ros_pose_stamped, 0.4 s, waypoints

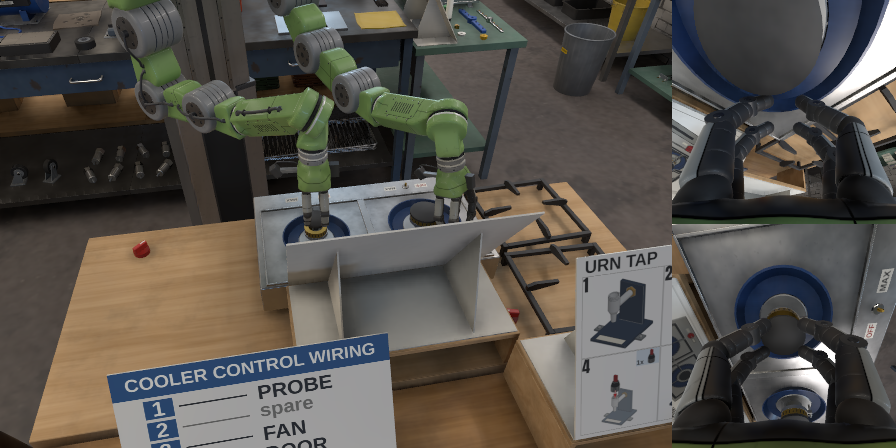R 530 -85 168, 0 0 -100, -83 56 0, 28, tips 20 -21 146, 18 23 147, -18 25 146, -18 -26 147. L 729 173 128, 25 6 -97, -23 97 0, 23, tips 18 19 146, 18 -19 146, -18 -20 147, -18 19 147. Base. Camera 1208 -577 880, -58 47 -66, 64 77 -1
right_pose: {position: {x: 0.5299, y: -0.0848, z: 0.1684}, orientation: {x: 0.467, y: -0.884, z: 0.001, w: 0.001}}
right_gripper: {position: 0.0283}
right_thumb: {thumb_x: 0.0196, thumb_y: -0.0210, thumb_z: 0.1459}
right_index: {index_x: 0.0184, index_y: 0.0233, index_z: 0.1466}
right_middle: {middle_x: -0.0184, middle_y: 0.0246, middle_z: 0.1462}
right_ring: {ring_x: -0.0184, ring_y: -0.0261, ring_z: 0.1469}
left_pose: {position: {x: 0.7291, y: 0.1727, z: 0.1285}, orientation: {x: -0.114, y: 0.985, z: 0.015, w: 0.130}}
left_gripper: {position: 0.0227}
left_thumb: {thumb_x: 0.0182, thumb_y: 0.0194, thumb_z: 0.1463}
left_index: {index_x: 0.0184, index_y: -0.0193, index_z: 0.1465}
left_middle: {middle_x: -0.0184, middle_y: -0.0196, middle_z: 0.1465}
left_ring: {ring_x: -0.0184, ring_y: 0.0195, ring_z: 0.1466}
base: {forward: 0.0000, left: 0.0000, turn_left: 0.000}

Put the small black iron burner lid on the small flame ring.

right_pose: {position: {x: 0.5309, y: -0.0849, z: 0.1665}, orientation: {x: 0.467, y: -0.884, z: 0.000, w: 0.000}}
right_gripper: {position: 0.0136}
right_thumb: {thumb_x: 0.0185, thumb_y: -0.0058, thumb_z: 0.1403}
right_index: {index_x: 0.0184, index_y: -0.0013, index_z: 0.1370}
right_middle: {middle_x: -0.0184, middle_y: 0.0003, middle_z: 0.1371}
right_ring: {ring_x: -0.0184, ring_y: 0.0007, ring_z: 0.1371}
left_pose: {position: {x: 0.7295, y: 0.1725, z: 0.1281}, orientation: {x: -0.114, y: 0.985, z: 0.015, w: 0.129}}
left_gripper: {position: 0.0228}
left_thumb: {thumb_x: 0.0182, thumb_y: 0.0196, thumb_z: 0.1461}
left_index: {index_x: 0.0184, index_y: -0.0192, index_z: 0.1462}
left_middle: {middle_x: -0.0184, middle_y: -0.0199, middle_z: 0.1462}
left_ring: {ring_x: -0.0184, ring_y: 0.0198, ring_z: 0.1463}
base: {forward: 0.0001, left: 0.0000, turn_left: -0.001}
